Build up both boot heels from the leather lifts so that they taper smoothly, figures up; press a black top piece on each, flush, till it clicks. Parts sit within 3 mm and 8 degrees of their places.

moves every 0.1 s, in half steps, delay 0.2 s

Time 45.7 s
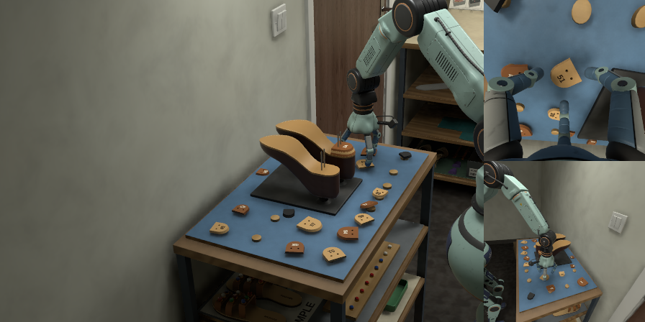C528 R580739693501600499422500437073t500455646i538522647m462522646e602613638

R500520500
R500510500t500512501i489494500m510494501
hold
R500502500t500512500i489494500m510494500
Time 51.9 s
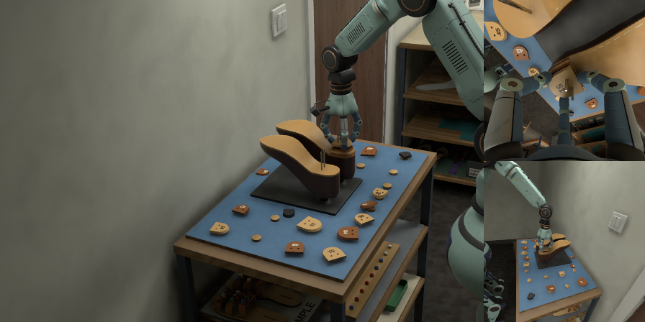C528 R560711667503600495502505600045t500469646i526515646m473515646e599593615

Rm513491495
hold
hold
Rt500509497i489493496m511493496
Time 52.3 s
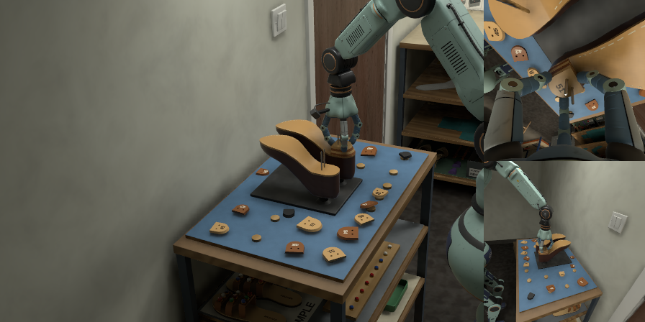C528 R560712667503600495502505600045t500469646i526515646m473515646e598594616

Rt500504499i495497499m505497499
Rt500499500i501500500m499500500
Rt500497500i502501500m498501500
Rt500497500i503502500m497502500
hold
Ri502501500
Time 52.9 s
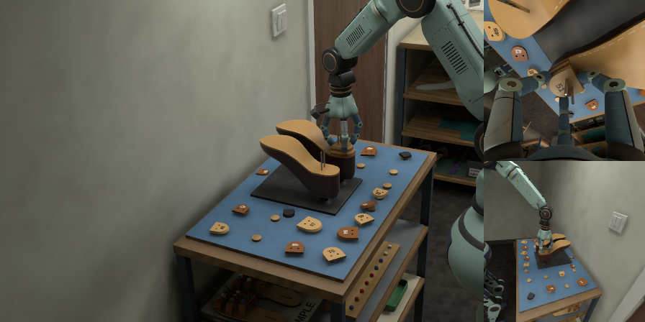C528 R560712667503600495502505600049t500467646i528516647m471516647e598594616

Rt500499500i502501500m499501500
R500498500t500499500
R500484500t500499500
R502468504t500496500i503502500m497502500
R515462524502506500500t500492500i506504500m494504500
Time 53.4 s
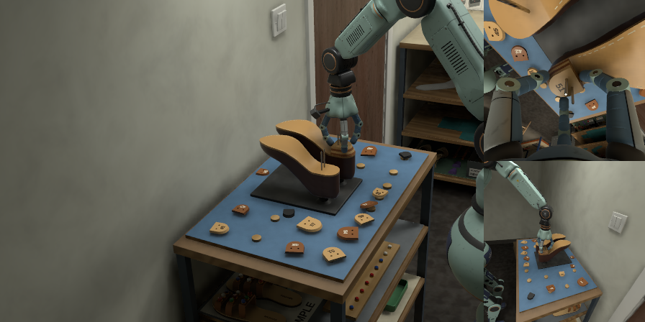C528 R560712667503600495502505600055t500465646i531518647m469517647e598594616

R531464549502512500500
R548476581502520500500i504502500
R563492606502528500500t500499500
R569514614504530500500
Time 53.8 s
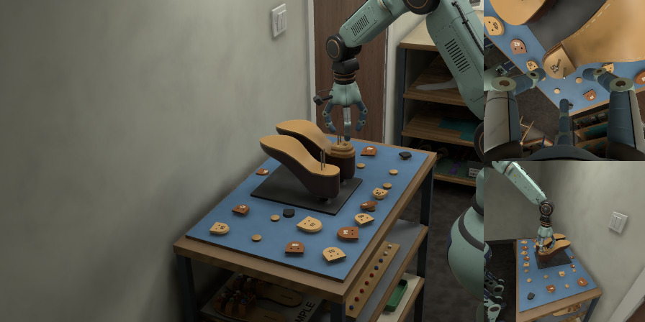C528 R565704674502600496508504600068t500457646i536521647m464521647e602592615

R571534614504530502500
R563560604504528502500
R557584594504526500500
R546604579504520500500
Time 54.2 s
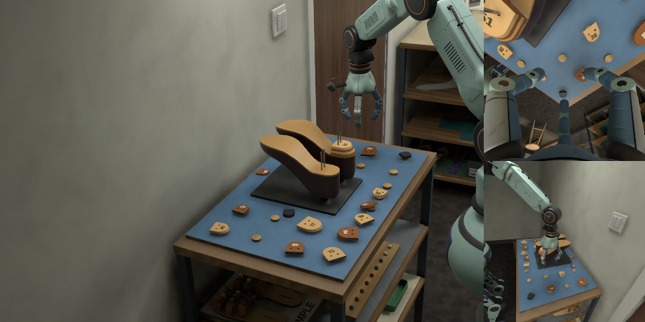C528 R579708698501600497530502595069t500457646i537521647m463521647e606600628

R536610561504516502500
R523590537
R508560516502504500500
R500530504
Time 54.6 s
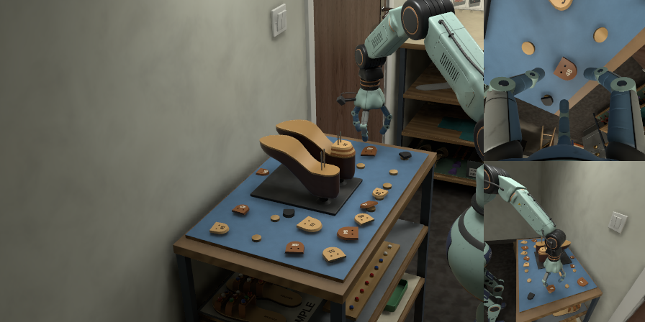C528 R589730714500600498543502590069t500457646i537521647m463521647e609617644

hold
R500502498
hold
Rt500503500i497498500m503498500
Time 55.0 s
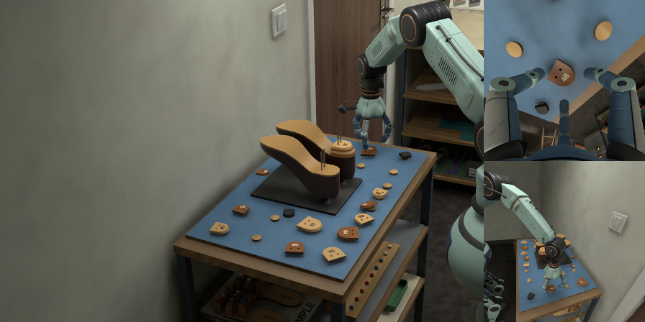C528 R589735715500600499544501590069t500457646i537521647m463521647e609623648

R498500500502496498500t500512500i490494500m510494500
R494500498506492496500t500512500i490494500m510494500
R492502496510486494500t500511500i490494500m510494500
R488504494512482490500t500503499i495497499m505497499
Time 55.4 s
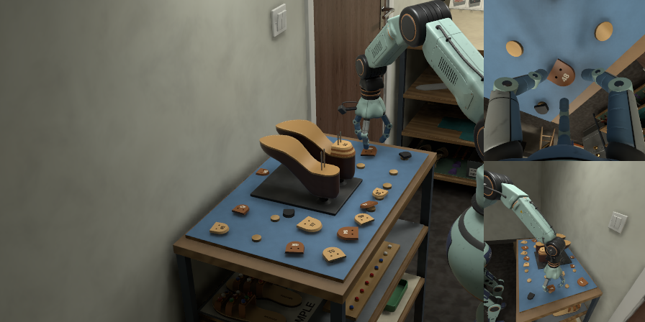C528 R589736715501600500542499591056t500465647i531518647m469518647e608622647

R486506494514478488500t500502500i498499500m502499500
R486506494514476486500t500503499i497498499m503498499
R486506494514474484500t500501500i499499500m501500500
R486508494512476486500t500502500i496498499m504498499
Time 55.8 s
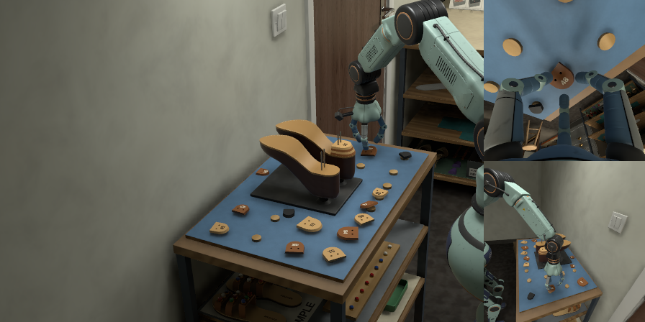C528 R586737714509599511526487596040t500472646i525514646m476514646e604620644

R490510494510482488500t500500501i500500501m500500501
R492510498508488492500t500502499i496498499m504498499
R496514500t500500501i501501501m499501501
R500516500
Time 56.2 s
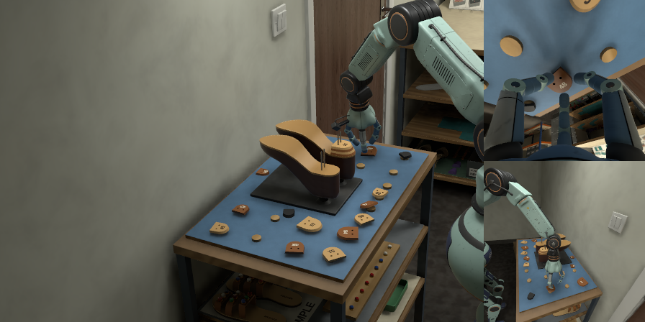C528 R584738714515597520511478597037t500473646i523513646m477513646e600619642

R502516500500500498500t500499501
R500512500
R502508504500500500500
R506504508
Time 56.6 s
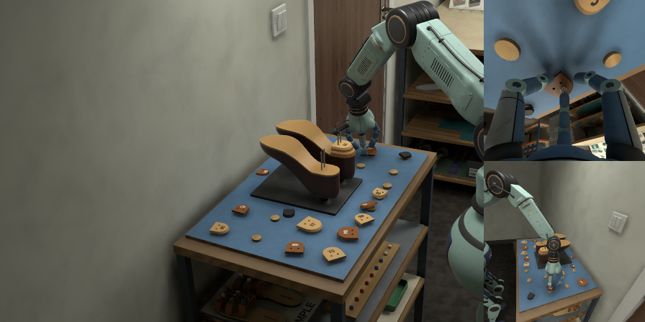C528 R584742714516596521510477597038t500473647i523513647m477513647e599621642

R510502512
R512500514t500497500i503501500m497502500
R512494510496508506500t500489500i510506500m488507500
R510488504490516512500m487507500
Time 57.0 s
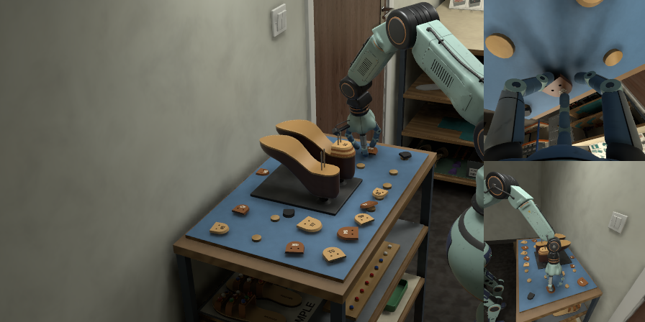C528 R585742715516596521510477597038t500472647i523514647m477513647e600622643

R514486502485528518500m492504500
R518488503479536523500m498501500
R516492504481532521500
R512496502482526517500
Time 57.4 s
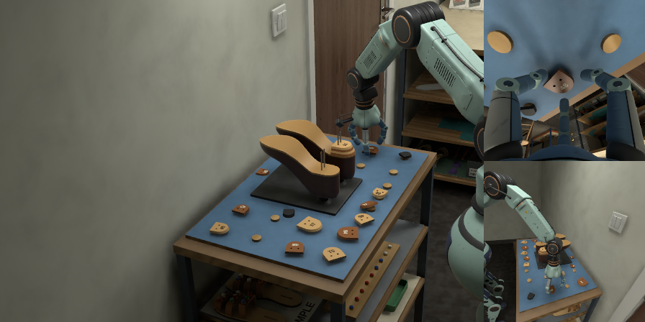C528 R588740716509599511527487596061t500462647i533519647m466520647e604622645

R508500500488516508500
R502500500496506504500
R500500500
hold
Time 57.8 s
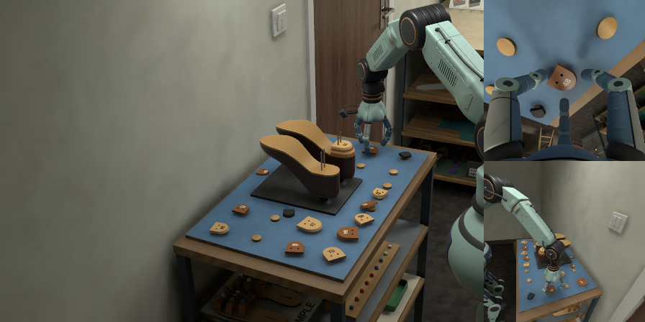C528 R590739716500600499543501590061t500462647i533519647m466520647e609625649

hold
R502510500
R502522498
R502524498
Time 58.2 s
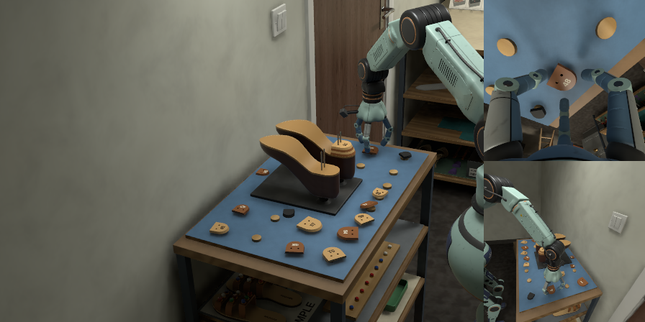C528 R590740716500600499543501590061t500462647i533519647m466520647e609625649

R500518498t500505500i496498500m503498500
Rt500506500i495497500m510494500
R500502500t500506500i495497500
Rt500506500i495497500m505497500
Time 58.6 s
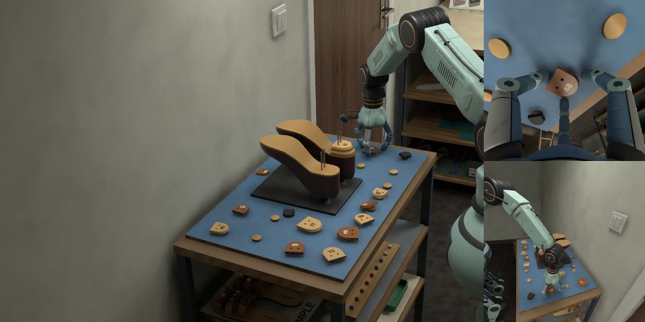C528 R590744716500600499543501590057t500464647i531518647m468519647e609627650

Rt500502500i498499500
Rt500505498i494497498m506497498
Rt500509497i489493496m511494496
Rt500511496i486491494m515491494
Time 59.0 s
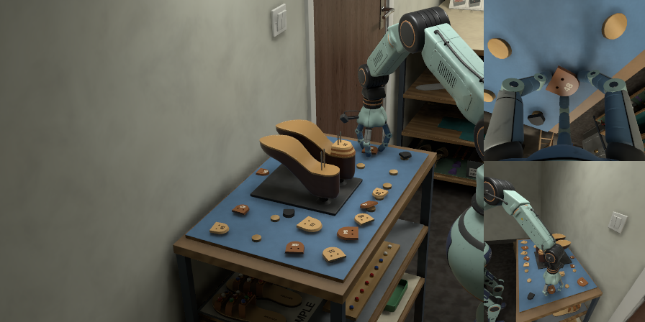C528 R590744716500600499543501590046t500469647i528516647m474515647e609627650

hold
Rm513492494
hold
R500490500
R498476500500502498500
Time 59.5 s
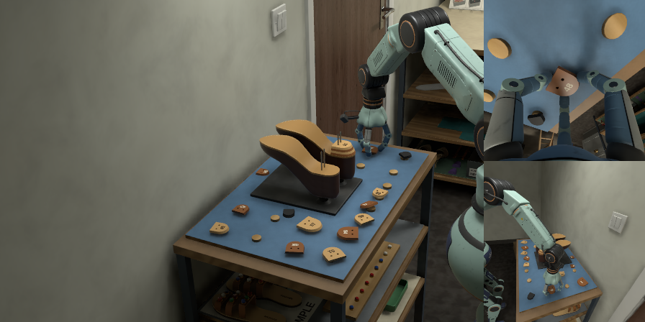C528 R590744716500600499543501590042t500470646i526515646m476514646e609627650

R496444494500506498500
R492412486500512500500
R483394472500530500500
R471394453498548498500
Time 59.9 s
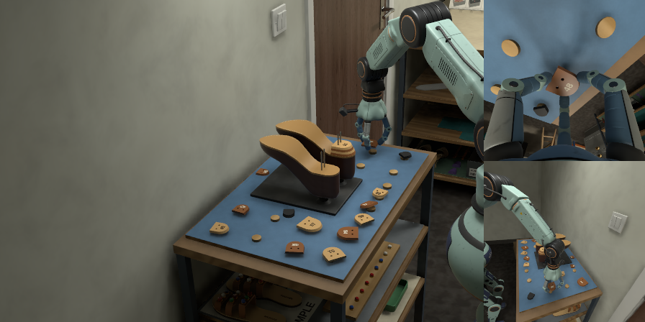C528 R590735715500600500546500589042t500470646i526515646m476514646e609623648

R460394439498560498500
R456402431498566498500
R452414425498572498500
R448426417498578498500
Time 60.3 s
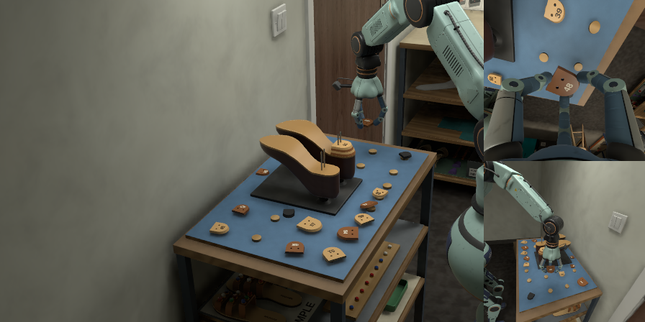C528 R583712705501600500574499567042t500470646i526515646m476514646e608607636

R446454416498580498500
R444480414498584498500
R446496414500584498500
R446500416500584498500
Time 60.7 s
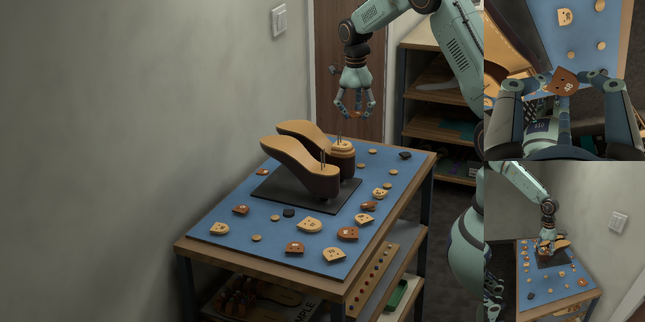C528 R572699687502600499599498515042t500470646i526515646m476514646e606594621

R454500429500572498500
R466500447498556498500
R479504469498534500500
R490510488500516500500
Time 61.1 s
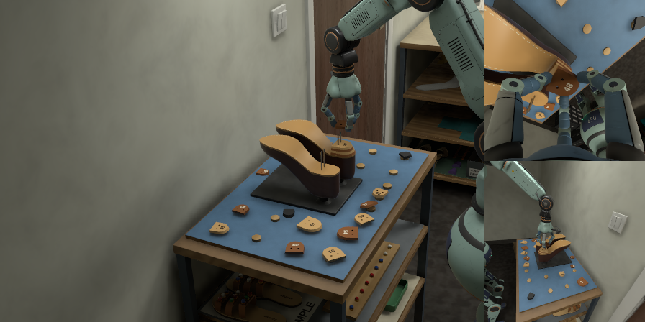C528 R562699670503600498591496460042t500470646i526515646m476514646e603590612

R498510498i486493495
R500506500
hold
hold
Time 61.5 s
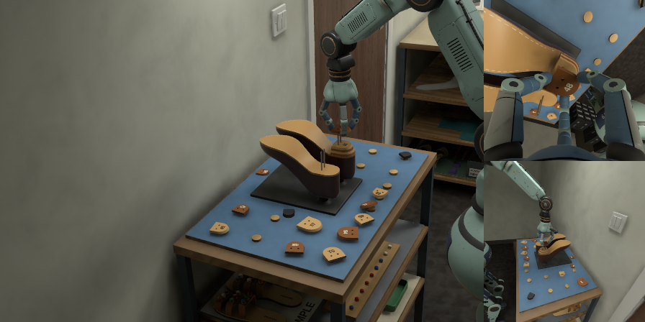C528 R560700667504600498586496449042t500470646i526515646m476514646e602589611

hold
R500504498
R500506496
R500508498
R500508500
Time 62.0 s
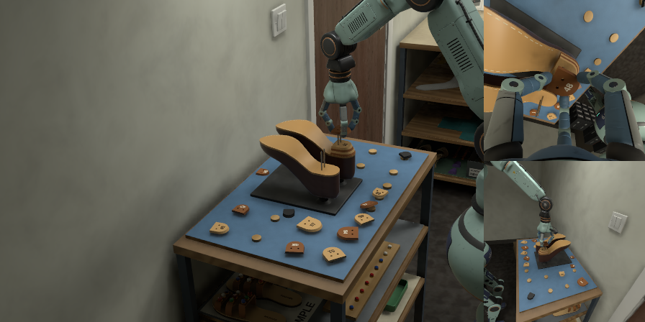C528 R560701667503600498586496450042t500470646i526516646m476514646e601590611

R500506500
R500504500
R500504500
R500504500
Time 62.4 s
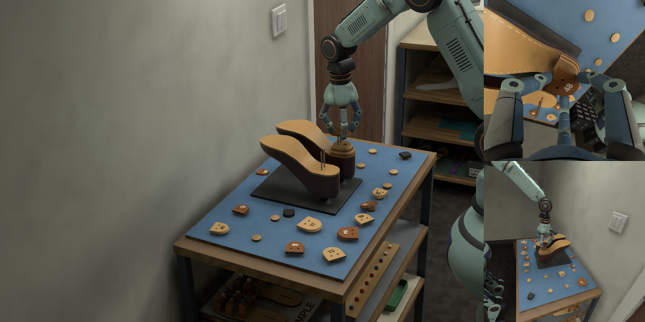C528 R560702667503600498586496450042t500470646i526516646m476514646e601590611

R500504500
R500504500
R500506500
R500508500
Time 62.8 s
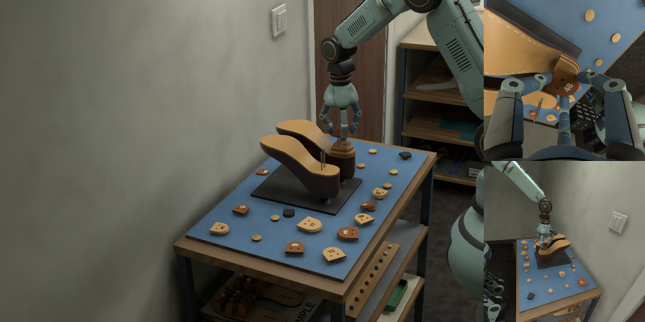C528 R560703667503600498586496450042t500470646i526516646m476514646e601590611

R500510500
R500512500
R500512500
R500510500
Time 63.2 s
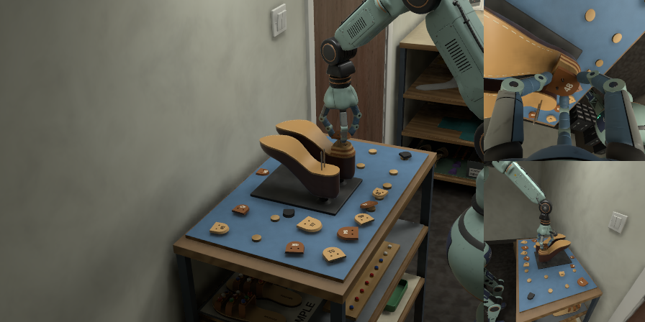C528 R560706667503600498586496450042t500470646i526516646m476514646e600591612

R500510500
R500510500
R500512500
R500512498
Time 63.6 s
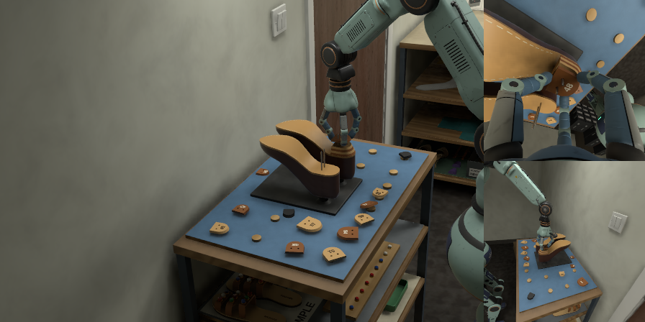C528 R560708667503600498586496450042t500470646i526516646m476514646e600592613

R500512498
R500510500
hold
hold
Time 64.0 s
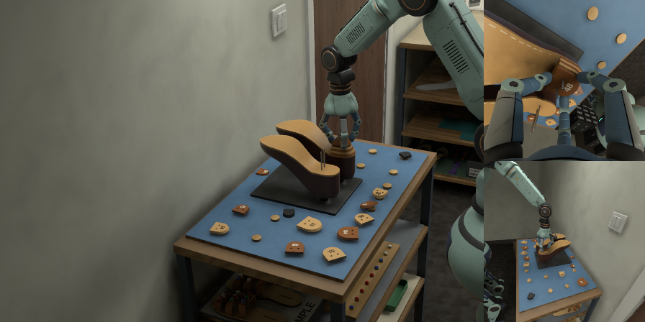C528 R560710666503600498586496450042t500470646i526516646m476514646e599593614

R500500500
hold
Rt500509497i489493496m511494496
Rt500504499i495497499m505497499
Rt500499500i501500500m499500500
Rt500497500i502501500m498501500
Rt500496500i503502500m497502500
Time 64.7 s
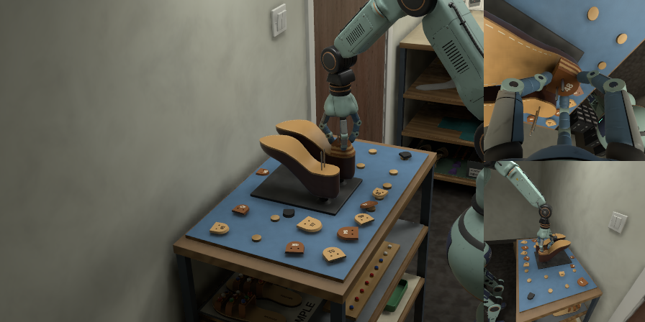C528 R560711666503600498586496450044t500470646i527516647m475514647e599593614

hold
Ri501501500m497502500
hold
Rm498501500
R500488500500500498500
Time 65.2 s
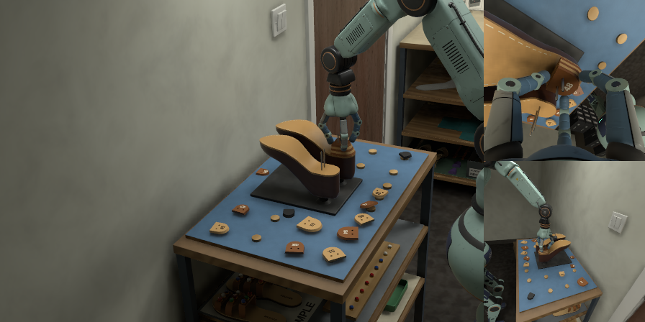C528 R560711666503600498586496450052t500466647i530518647m471517647e599593614

R498472500t500497500i503501500m497502500
R482444491500488500500t500495500i505502500m495503500
R461422477498474502500i504502500m496502500
R431430462498454502500
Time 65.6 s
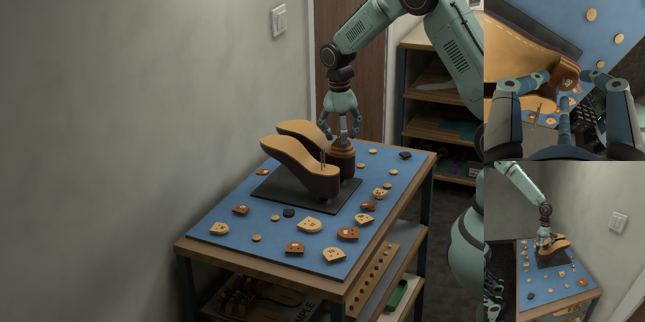C528 R559706666504600498587495450056t500464647i531518647m469518647e599592613

R404458447498434502500
R390484439498422502500
R386496437498416502500
R386500437498416502500
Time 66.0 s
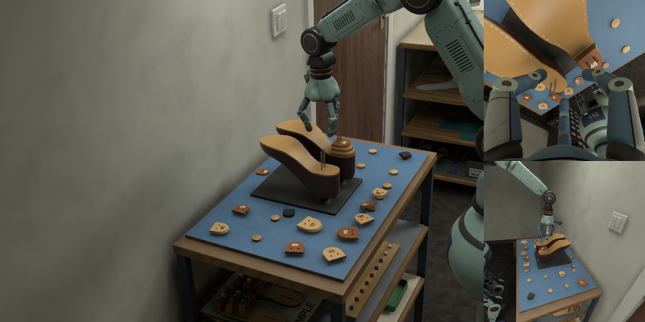C528 R543694657503600498599496488062t500461647i534520647m466519647e597589606

R388502439498418504500
R386502439496418504500
R386504437498418504500
R390520439498420504500
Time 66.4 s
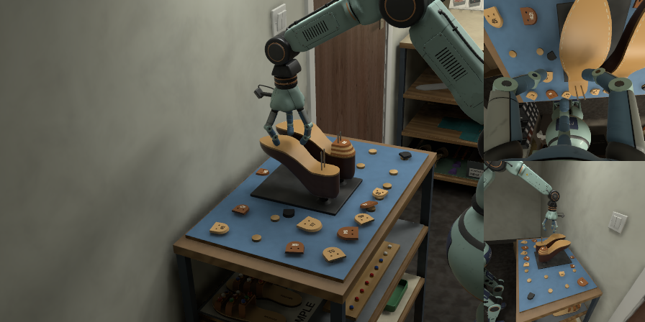C528 R518694643503600499587498549062t500461647i534520647m466519647e586595602

R392542441498422504500
R403568449500428502500
R411584453500434502500
R417592456500440504500
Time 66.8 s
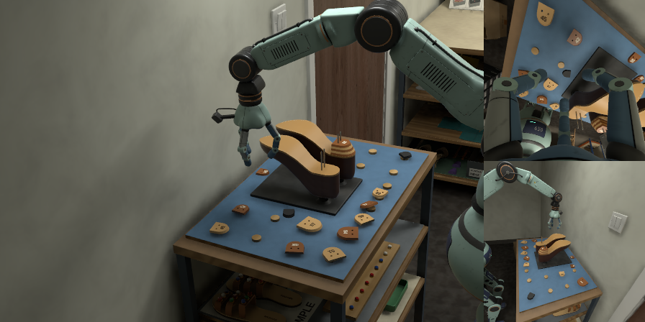C528 R495700630502600499545500589062t500461647i534520647m466519647e571606599

R421596458500444504500
R431606462500452502500
R443608470500462502500
R466584485500478504500
